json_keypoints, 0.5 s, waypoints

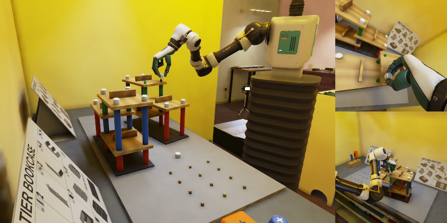R 452 -494 298, 0 0 -100, 72 -70 0, 13, tips 14 31 124, 24 60 125, 6 59 125, -10 43 56, -22 42 51. Base. Camera 1352 179 450, -78 -55 -30, -58 82 1
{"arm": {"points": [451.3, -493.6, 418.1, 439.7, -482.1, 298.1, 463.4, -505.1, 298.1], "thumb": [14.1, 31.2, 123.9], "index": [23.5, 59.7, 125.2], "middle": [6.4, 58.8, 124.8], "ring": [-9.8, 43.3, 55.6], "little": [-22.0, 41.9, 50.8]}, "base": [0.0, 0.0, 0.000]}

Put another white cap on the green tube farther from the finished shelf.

{"arm": {"points": [446.8, -504.2, 420.9, 439.9, -496.7, 300.9, 454.2, -511.3, 301.0], "thumb": [15.9, 46.5, 119.0], "index": [21.8, 49.5, 121.3], "middle": [5.9, 50.4, 120.9], "ring": [-10.3, 42.9, 55.7], "little": [-21.4, 41.5, 51.2]}, "base": [0.0, -0.1, 0.000]}
